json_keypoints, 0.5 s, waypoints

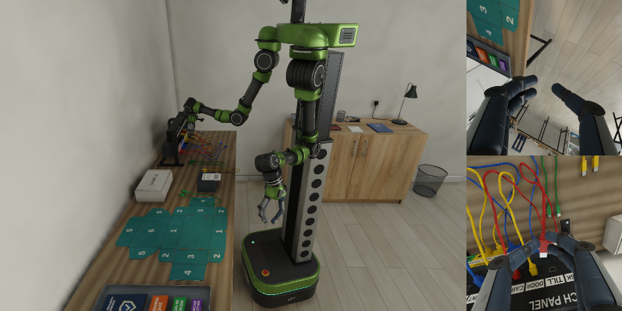R 502 -561 992, 14 4 -99, 36 93 8, 8, tips 0 -15 145, 12 10 147, -12 11 147. L 282 427 992, 33 34 -88, -94 6 -33, 22, tips 0 20 146, 12 -19 147, -12 -19 147. Base. Camera 607 1174 1706, -20 -86 -46, -97 23 -1
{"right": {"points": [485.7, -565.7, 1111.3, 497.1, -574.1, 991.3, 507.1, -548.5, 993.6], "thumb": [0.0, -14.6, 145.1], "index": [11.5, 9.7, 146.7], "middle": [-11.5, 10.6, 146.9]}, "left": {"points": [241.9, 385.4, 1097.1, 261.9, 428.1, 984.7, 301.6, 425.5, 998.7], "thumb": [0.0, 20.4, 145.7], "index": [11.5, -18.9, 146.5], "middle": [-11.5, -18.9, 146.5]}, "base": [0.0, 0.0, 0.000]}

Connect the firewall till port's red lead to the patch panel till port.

{"right": {"points": [519.1, -564.4, 1100.7, 526.5, -575.4, 981.0, 530.5, -555.8, 981.1], "thumb": [0.0, -5.7, 141.7], "index": [11.5, 4.4, 144.3], "middle": [-11.5, 2.5, 143.9]}, "left": {"points": [241.3, 385.0, 1097.4, 261.6, 427.6, 985.1, 300.9, 425.0, 999.0], "thumb": [0.0, 20.0, 145.8], "index": [11.5, -18.7, 146.8], "middle": [-11.5, -18.7, 146.8]}, "base": [0.0, -0.4, 0.000]}
